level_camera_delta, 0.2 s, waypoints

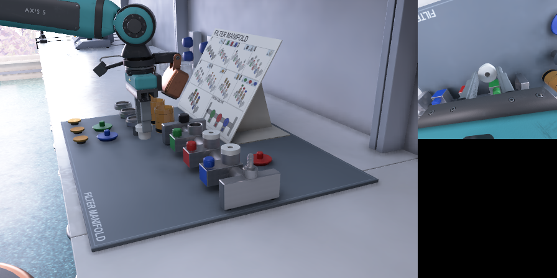R -156 286 881, 0 100 0, -39 1 92, 39. Base. Camera 391, -1 35 94, 100 2 0

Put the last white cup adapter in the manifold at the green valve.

R555471528500500500491 B500500500
